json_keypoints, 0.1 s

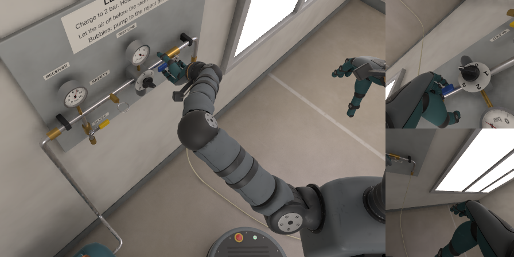R 323 23 1325, 0 0 -100, 100 0 0, 96, tips 15 -12 123, 21 106 124, 4 106 125, -13 107 122, -28 104 102. L 549 474 1151, 71 70 -1, -9 11 99, 37, tips 15 -15 124, 15 -92 125, 6 -43 74, -10 -40 67, -22 -39 59. Camera -99 454 1866, 49 -9 -87, -2 -100 9
{"right": {"points": [323.7, 23.1, 1445.2, 265.4, 22.8, 1325.3, 381.4, 23.0, 1325.0], "thumb": [14.9, -12.0, 123.1], "index": [21.1, 105.6, 124.2], "middle": [3.9, 106.3, 125.3], "ring": [-12.6, 106.7, 121.6], "little": [-28.2, 104.3, 102.2]}, "left": {"points": [463.8, 390.0, 1152.5, 546.9, 477.2, 1179.4, 551.9, 471.0, 1122.5], "thumb": [15.0, -15.4, 124.4], "index": [14.9, -92.2, 124.8], "middle": [6.1, -43.5, 74.2], "ring": [-9.7, -40.1, 66.5], "little": [-21.6, -38.6, 59.3]}}

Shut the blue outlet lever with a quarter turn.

{"right": {"points": [323.3, 23.5, 1445.4, 265.2, 23.5, 1325.5, 381.2, 23.7, 1325.3]}, "left": {"points": [466.0, 388.8, 1179.2, 547.9, 476.7, 1200.5, 555.2, 469.0, 1156.8], "thumb": [15.0, -14.8, 124.4], "index": [15.0, -75.2, 125.2], "middle": [6.0, -43.5, 73.6], "ring": [-9.8, -40.3, 66.2], "little": [-21.4, -38.6, 59.2]}}
